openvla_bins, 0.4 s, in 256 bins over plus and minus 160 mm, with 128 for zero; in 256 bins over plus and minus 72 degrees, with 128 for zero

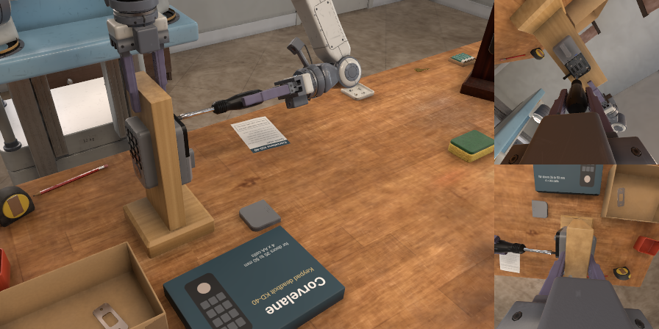R -163 -106 753, 1 80 60, -85 32 -42, 35. L -6 -123 881, -86 31 -40, 43 4 -90, 33. Camera 649, -1 -80 -60

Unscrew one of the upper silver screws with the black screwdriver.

128 128 128 128 128 128 80 126 126 130 205 100 165 73
